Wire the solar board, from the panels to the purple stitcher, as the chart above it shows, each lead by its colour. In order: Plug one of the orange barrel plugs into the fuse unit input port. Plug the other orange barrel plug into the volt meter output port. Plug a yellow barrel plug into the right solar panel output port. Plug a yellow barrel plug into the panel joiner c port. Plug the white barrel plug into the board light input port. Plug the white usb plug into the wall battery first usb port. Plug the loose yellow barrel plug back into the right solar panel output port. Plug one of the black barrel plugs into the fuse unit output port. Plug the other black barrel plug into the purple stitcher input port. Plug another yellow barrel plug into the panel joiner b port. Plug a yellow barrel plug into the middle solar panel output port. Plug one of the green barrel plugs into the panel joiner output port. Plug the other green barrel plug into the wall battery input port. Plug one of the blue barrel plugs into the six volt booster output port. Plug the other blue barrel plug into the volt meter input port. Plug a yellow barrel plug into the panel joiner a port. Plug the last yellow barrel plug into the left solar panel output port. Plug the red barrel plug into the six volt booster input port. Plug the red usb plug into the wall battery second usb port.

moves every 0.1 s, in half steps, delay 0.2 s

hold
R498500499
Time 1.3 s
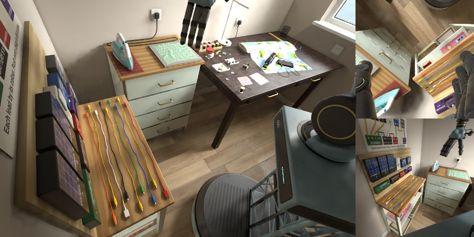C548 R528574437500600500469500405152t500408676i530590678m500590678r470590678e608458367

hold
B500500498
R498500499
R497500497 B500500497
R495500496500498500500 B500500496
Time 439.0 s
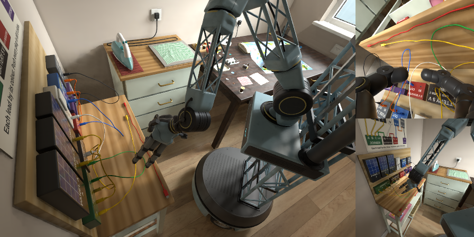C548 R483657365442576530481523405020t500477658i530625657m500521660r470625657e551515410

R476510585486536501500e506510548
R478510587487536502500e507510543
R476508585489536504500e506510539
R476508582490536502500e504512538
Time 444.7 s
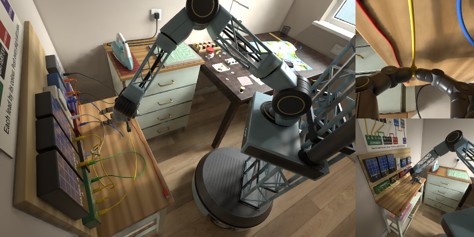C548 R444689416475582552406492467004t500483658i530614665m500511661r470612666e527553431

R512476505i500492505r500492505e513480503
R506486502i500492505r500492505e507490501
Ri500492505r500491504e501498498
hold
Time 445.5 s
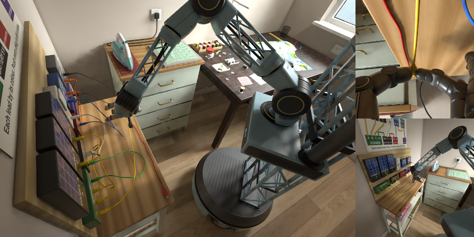C548 R446683417475582552406492468004t500483658i530598676m500511661r470595676e531547432

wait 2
R508492499500498500500
R518482500501494498500
R533468502501490498500
R543456500503486497500e539450510
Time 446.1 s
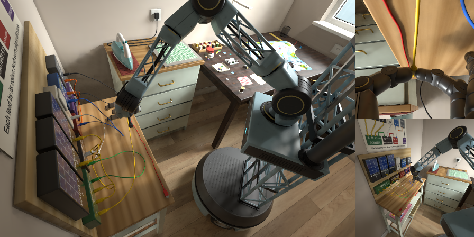C548 R447682417475582552406492466004t500483658i530598676m500511661r470595676e533545432

R553446491504480495500i500500499m500488493e547440507
R558442476504474493500e552434498
R557442456505470491500t500508495m500486491e550436485
R551446441508468491500t500510495i500497501m500484490e542442476
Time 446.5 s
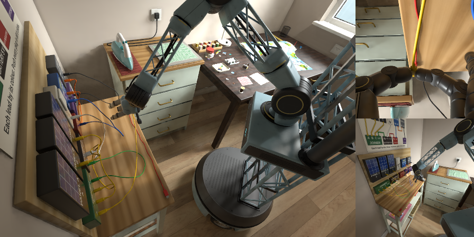C548 R455673416471581551410495457004t500483658i530598676m500511661r470595676e540536433

R546452429508466491500t500511494m500482489e535448469
R544454422509464492500t500512493m500480487e532452464
R544454419509464492500t500514492m500478485e530456462
R543454418509466492500r500500501e531458461
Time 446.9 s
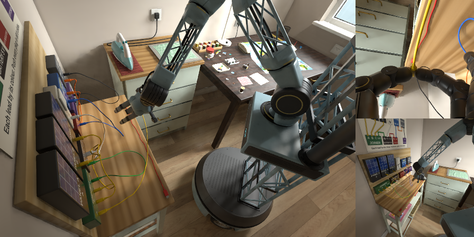C548 R466662404463581546423502436004t500484658i530595676m500511661r470595676e550523429

R540454418511466494500e530462460
R538456417512466495500e528466458
R534460415512466495500e521470457
R528466413512466495500e513478458
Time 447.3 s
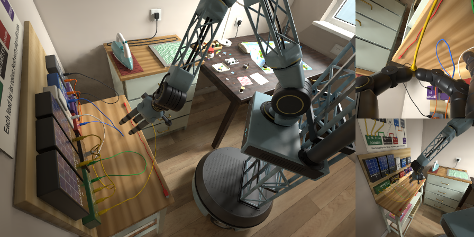C548 R475651386455579542443511418004t500484658i530595676m500511661r470596676e556513420

R522472411515466495500e504486459
R518474409517466496500e500492457
R515474407515466498500e496494456
R515476407515466498500e493496457
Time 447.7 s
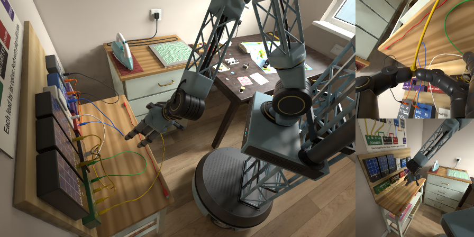C548 R481644367448577537467522408004t500484658i530595676m500511661r470595677e560508411

R514476408517466499500e491498455
R514476408518466500500e491500452
R515476407518468500500e490502451
R512478407520468499500e488506453
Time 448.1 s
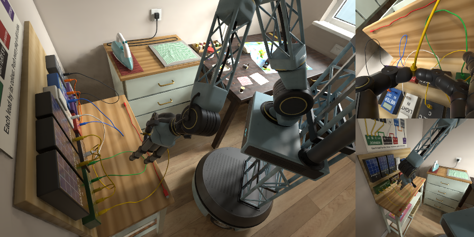C548 R484638347440573532492534406004t500484658i530595676m500511661r470595677e559507401

R505480409518470500500e483510453
R494482410517472502500e477516453
R478486412517474502500e471524454
R460490415516476500500e464530456
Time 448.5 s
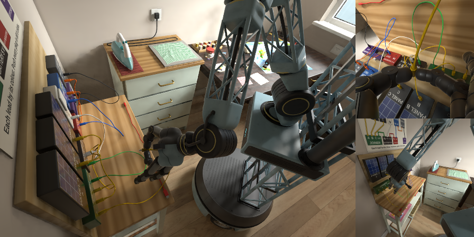C548 R486633327433569528513548413004t500484658i530595676m500511661r470595677e556509391

R446492421513480501500e462534459
R441496430511484502500e462536462
R442498442506488502500e465536467
R446498453503492503500e471530475
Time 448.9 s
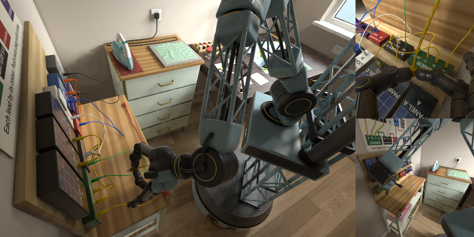C548 R478631308429566524528558423004t500484658i530595676m500511661r470595677e548515381

R454498468e477526480
R463500478
R474498488
R484498494t500510494i500499501m500482489r500499500
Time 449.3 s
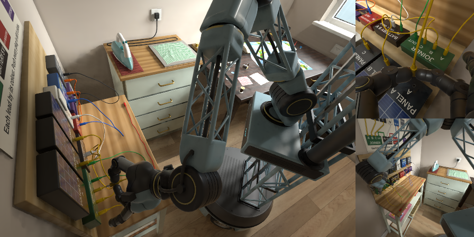C548 R466631297427565523532561427004t500484658i530595676m500511661r470595677e541523374

Rt500507496i500497501m500487493r500498500
Rt500506496i500498501m500489493
Ri500499500
Ri500502499r500501500
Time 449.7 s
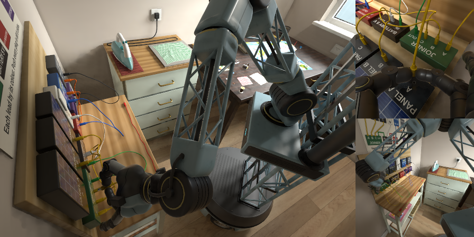C548 R463630295427565523531561427004t500484658i530593677m500511661r470593677e540524374

hold
R500500500
hold
hold
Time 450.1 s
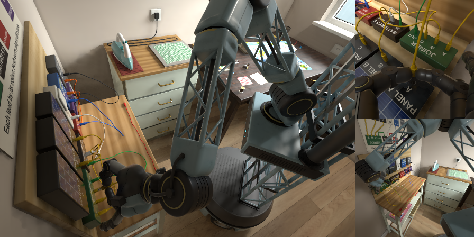C548 R463630295427565522532561427004t500484658i530594676m500511661r470594677e540523374

R495498496503500497500
R488496492504498495500
R478496486504498493500
R472496484504500490500
R473496485504500493500
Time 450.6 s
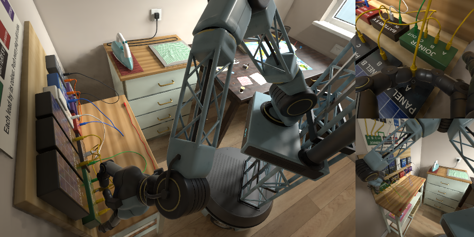C548 R460630294429566523534561429004t500484658i530594676m500511661r470594677e539525373

R478498489504498495500
R485498493
R490498494500500500500
R491498495m500489494
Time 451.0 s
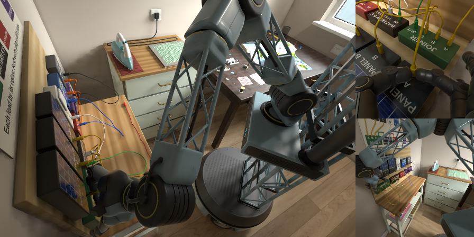C548 R456630291432569525537562431004t500484658i530594676m500511661r470594677e537528371

R493498496t500508495m500487492r500501499e493508502
Rt500509495m500485491
Rt500511494m500483490
Rt500512493m500481488
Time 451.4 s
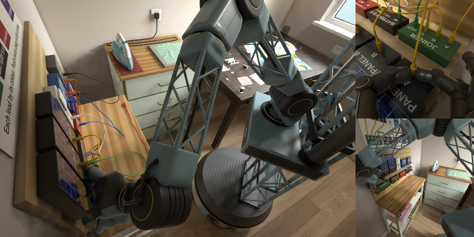C548 R455630290432569525537561430004t500483658i530594676m500511661r470594676e536529371

Rt500513492m500479486
Rt500514491m500478485
hold
hold
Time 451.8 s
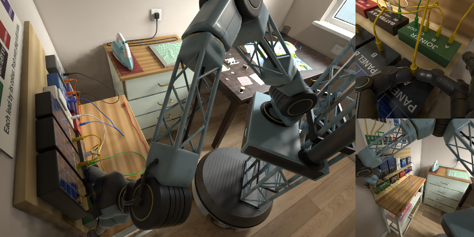C548 R455630290432569525537562430004t500484658i530594676m500511661r470595676e536529371

hold
hold
hold
hold
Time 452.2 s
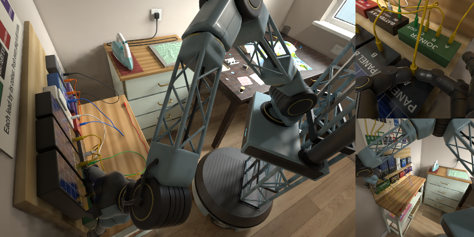C548 R455630290432569525537562430004t500484658i530594676m500511661r470595676e536529371

Rt500508496m500487493
R500500500t500501500m500498500
R502502501497498503500t500499500m500501500
R502504504496494505500
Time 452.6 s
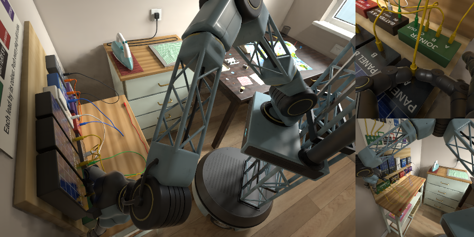C548 R455630290432569525537562430004t500484658i530594676m500511661r470595676e536529371

R502506507494490510500t500498500m500502500
R501508508493488515500t500498500m500502500
R501508508494490513500t500495500m500505500
R503506505496492507500t500492500i500514493m500509499r500514493
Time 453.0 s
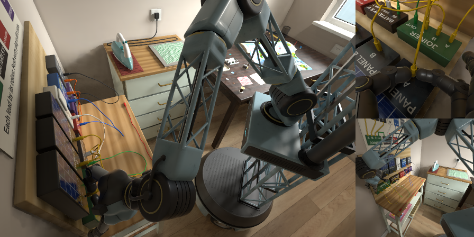C548 R455631291426565517537561430008t500482658i530594676m500513661r470595676e537527374

R503504503497496503500t500492500i500517491m500509499r500517491
Rt500497499i500521488m500504499r500521488
Rt500502499i500518488r500516489
Ri500513490r500512491
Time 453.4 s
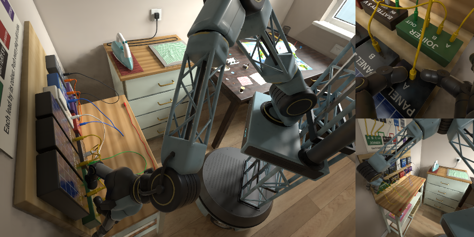C548 R455632292423562513537561430023t500475658i530607670m500521660r470608669e538526375

Rt500504500i500508493m500499500r500507494
Rt500505500m500495500
hold
Rt500504500m500495500
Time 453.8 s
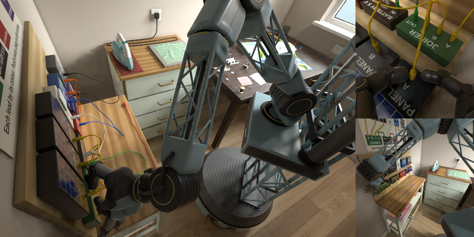C548 R455632292423562514537561430018t500479658i530621660m500520660r470624658e538526375

Rt500498500m500495500
Rm500495500
Rm500495500
Rm500495500
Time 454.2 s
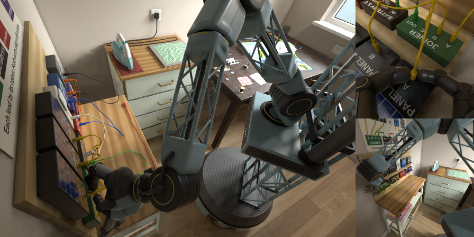C548 R455632292423562514537561430011t500480658i530621660m500514660r470624657e538526375

Rt500503499m500497498
Rt500509496i500499500m500490493r500497503
Rt500514493i500496503m500483488r500493506
Rt500513493i500493506m500482488r500491508
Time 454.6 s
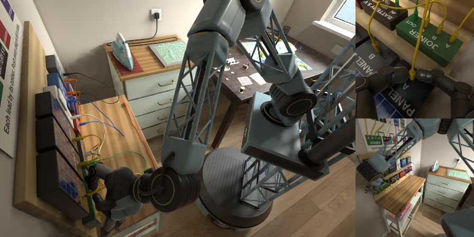C548 R455632292423562514537561430008t500479658i530621660m500511660r470624657e538526375

Rt500513494i500494504m500481489r500492506
R500498500i500496503r500492506
R497498500i500496503r500493505
R493498499i500494504m500480488
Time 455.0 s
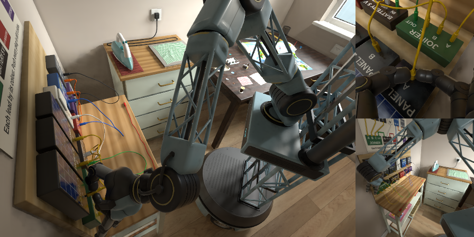C548 R455632292423562514537561430005t500482657i530611668m500510659r470611668e538526375

R490498496i500497502
R487500497
R486500495i500499500r500502499
R486502495
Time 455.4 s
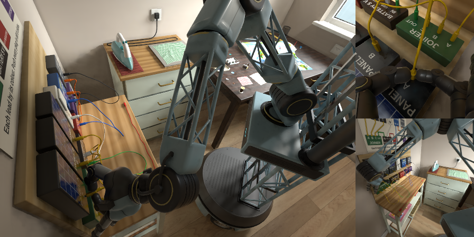C548 R454631291423562514537561430005t500482657i530607671m500511659r470606671e538526375

R486502495i500498501
Ri500495503m500481489
hold
R493500499
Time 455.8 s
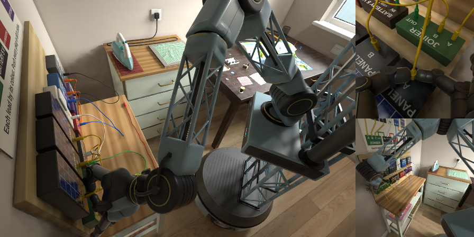C548 R453631291423562514537561430005t500482656i530605671m500511659r470608670e537527374

R497498500
R500498500
R502498501
Rm500480488
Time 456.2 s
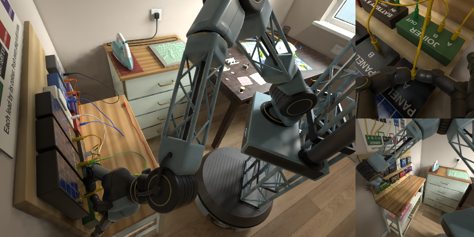C548 R454631291423562513537561430005t500482657i530601674m500511659r470608670e538526375

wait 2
Rt500506497m500489494
Rt500501500m500499500
R500500500t500499500m500500501
Rm500501500
Rt500499499
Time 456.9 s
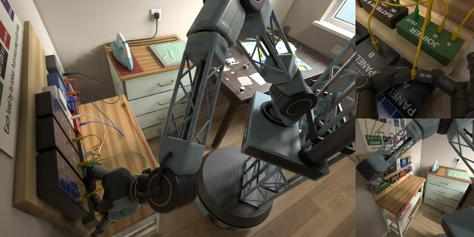C548 R454631291423562514537561430008t500481658i530601674m500512660r470608670e538526375

Rt500499499m500501499
Rt500495500i500502499m500504500r500501499
Rt500494501i500512492m500508500r500509494
Ri500517488r500512490
Rt500499500i500517488m500504500r500511491
Rt500501500i500513490r500509492
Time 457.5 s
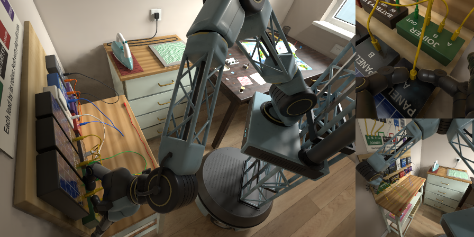C548 R454631291423562514537561430016t500477657i530604672m500516660r470610669e538526374

Rt500502500r500506495
Ri500503497r500504497
R500498500i500504497
R503496500i500505496r500501499
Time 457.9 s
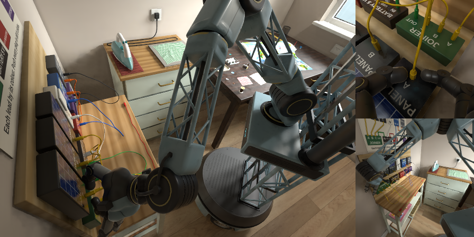C548 R454631291423562514537561430020t500477657i530621660m500520660r470623658e538526374

R506492500i500503497
R513488498
R518482497i500501499e509490505
R531474501e516482509
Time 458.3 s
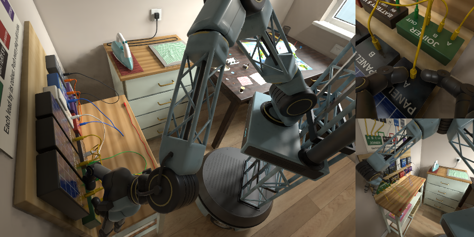C548 R454630291423562514537561430020t500477658i530623658m500520660r470624657e539525374

R542468507
R552466513
R556466517
R549470516
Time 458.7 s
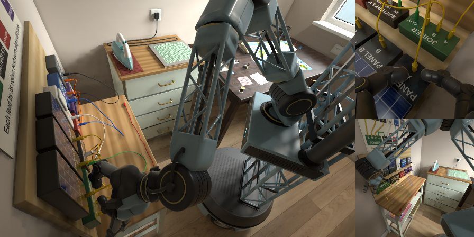C548 R462625291423562513537561430020t500477658i530623658m500520660r470624657e544519377

R535478512
R519490506
R509496502
hold
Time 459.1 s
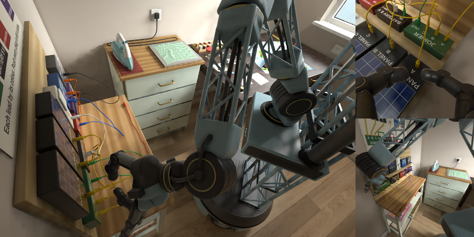C548 R471619294423562513537561430020t500477658i530624658m500520660r470624657e551513379

hold
hold
R502500510503498500500e499500507
R509500521507498498500e504494514
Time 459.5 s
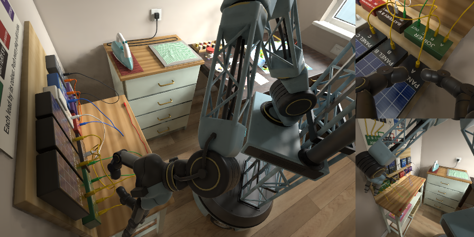C548 R472619294423562513537561430020t500477658i530624658m500520660r470624657e551513379

R516502540511496494500
R522504557515494492500
R531504574521494491500
R536506587525492487500e541470535
